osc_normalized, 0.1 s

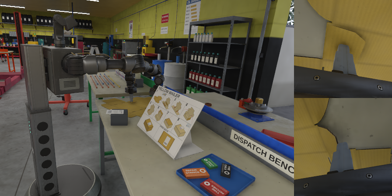R 679 -227 858, -3 20 -98, 16 -97 -21, 0. L 637 38 820, 3 -13 -99, 15 -98 14, 0. Base. Camera -287 -1354 1327, 60 75 -28, 79 -61 5

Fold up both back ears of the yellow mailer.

[-0.008, 0.055, 0.030, 0.124, 0.020, 0.000, 1.00, 0.000, 0.000, 0.000, 0.000, 0.000, 0.000, 1.00, 0.000, 0.000, 0.000]
